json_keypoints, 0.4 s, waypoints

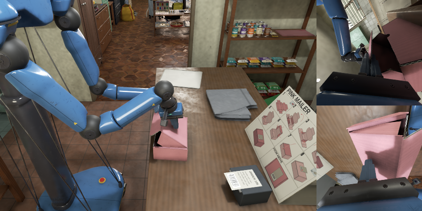R 586 -28 937, 22 24 -95, -98 7 -21, 0. L 499 71 938, 18 -97 18, 66 -2 -75, 6. Base. Camera 583 -805 1571, -8 82 -56, 100 8 -2
{"right": {"points": [560.2, -57.5, 1050.7, 596.1, -29.2, 939.3, 576.6, -27.7, 935.2]}, "left": {"points": [477.5, 186.8, 916.3, 508.2, 70.7, 928.4, 490.8, 71.2, 948.2]}, "base": [0.0, 0.0, 0.000]}

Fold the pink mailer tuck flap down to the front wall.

{"right": {"points": [559.9, -58.2, 1048.4, 595.3, -29.9, 936.9, 575.7, -28.3, 932.8]}, "left": {"points": [467.9, 186.2, 934.6, 508.5, 70.1, 921.1, 482.6, 70.3, 975.5]}}
